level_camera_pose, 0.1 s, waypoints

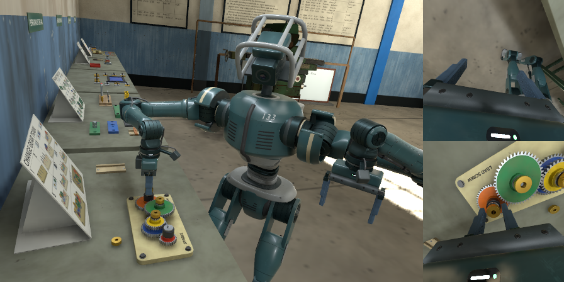R -161 521 907, 0 100 -1, 12 -1 -99, 35. L 392 399 676, 1 100 1, -83 0 56, 110. Base. Camera 607, 3 34 94, 100 -10 0
R460630477500600499512499401035 L598600419501600501417500556110 B500500500

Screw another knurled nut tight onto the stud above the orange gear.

R460630477500600499539499408035 L598600419500600500417500556110
